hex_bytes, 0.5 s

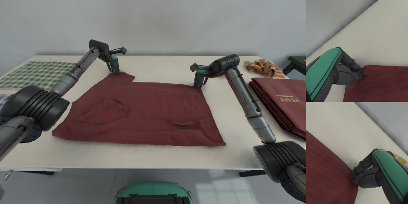R 249 387 450, 1 100 1, 1 -1 100, 0, tips 15 38 125, 21 50 125, 5 50 125, -13 47 121, -28 49 109. L -235 388 587, 0 100 -1, 9 -1 -100, 0, tips 13 -41 125, 21 -52 126, 4 -52 126, -13 -47 122, -27 -49 110. Base. Head 0 35. Camera 1184, 0 76 64, 100 0 0

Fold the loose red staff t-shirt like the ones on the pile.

7FE7D06D0800800800FFD8008008008008008008008008008008008008008008007FC8805767FF7F2846FFF800800800800800800800800800800800800800800800800800800800800
